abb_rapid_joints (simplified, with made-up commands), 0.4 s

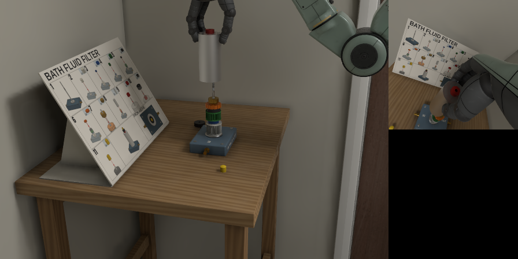R joints -3 26 118 3 -106 11, 654 68 307, 2 15 -99, 100 -6 1, 49, tips 19 23 148, 27 91 150, 5 91 150, -16 86 145. Torso joints 770. Base. Camera 223 1148 522, 38 -85 -37, -92 -40 -2
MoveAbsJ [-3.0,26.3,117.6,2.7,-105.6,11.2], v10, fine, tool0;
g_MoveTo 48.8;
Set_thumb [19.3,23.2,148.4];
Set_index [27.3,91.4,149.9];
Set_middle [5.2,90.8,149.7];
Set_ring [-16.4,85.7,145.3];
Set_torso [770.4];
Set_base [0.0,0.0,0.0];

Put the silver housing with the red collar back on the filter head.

MoveAbsJ [2.8,26.1,115.6,10.6,-104.4,3.1], v100, fine, tool0;
g_MoveTo 34.1;
Set_thumb [20.7,43.9,144.3];
Set_index [26.7,75.6,146.9];
Set_middle [5.5,84.8,148.5];
Set_ring [-16.4,86.4,145.3];
Set_base [-0.1,0.0,0.0];
